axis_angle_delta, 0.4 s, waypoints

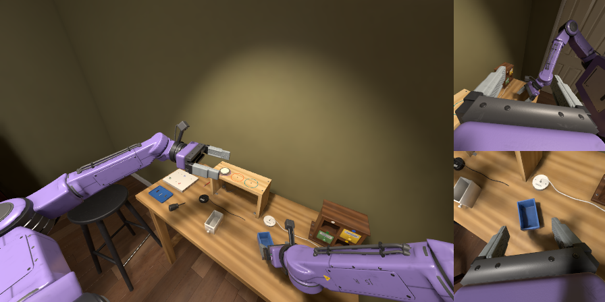R 489 25 937, 54 33 -77, 52 -85 1, 88. L 456 227 1267, 17 -98 -12, -98 -17 0, 94. Base. Camera 130 42 1521, 78 40 -49, 45 -89 0

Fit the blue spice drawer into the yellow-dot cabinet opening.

right position: 3.3 2.5 -8.2; rotation: -0.06 0.72 0.69 0.7
left position: 0.0 -0.1 0.0
base: 0.0 0.0 0.0
